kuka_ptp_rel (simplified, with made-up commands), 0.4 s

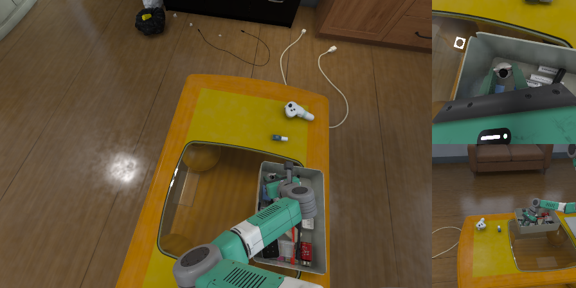R joints -10 43 147 111 13 -69 -88, 53 -319 39, 26 -50 -83, -88 -47 0, 33. Torso joints 10. Base. Camera 213 -58 851, 9 -40 -91, -97 -22 0

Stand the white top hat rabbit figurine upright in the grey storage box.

PTP_REL {A1 -0.04, A2 -0.04, A3 -0.01, A4 -0.10, A5 0.27, A6 0.16, A7 -0.13}
GRIP(48.4)
